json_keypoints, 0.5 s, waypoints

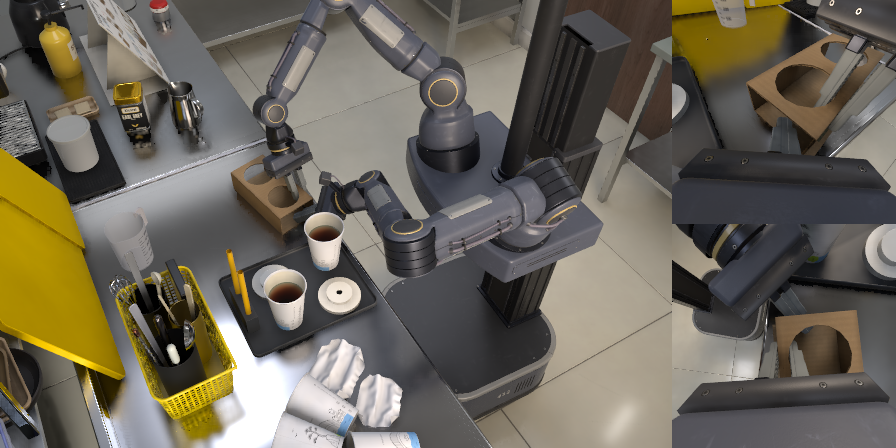R 451 -199 848, -11 41 -91, 97 25 0, 14. L 474 -153 818, 68 -47 -56, -57 -82 -1, 0. Base. Camera 831 863 2009, -27 -60 -75, -90 43 -2
{"right": {"points": [463.7, -248.2, 957.2, 434.6, -203.2, 848.5, 467.5, -194.7, 848.5]}, "left": {"points": [392.7, -96.2, 885.3, 468.4, -160.7, 817.4, 479.9, -144.4, 817.6]}, "base": [0.0, 0.0, 0.000]}

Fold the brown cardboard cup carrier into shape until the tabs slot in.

{"right": {"points": [462.8, -248.1, 949.3, 436.7, -202.7, 840.3, 465.4, -195.1, 840.6]}, "left": {"points": [394.8, -94.8, 878.6, 468.2, -159.7, 808.6, 479.8, -143.4, 808.6]}, "base": [0.2, -0.1, 0.001]}
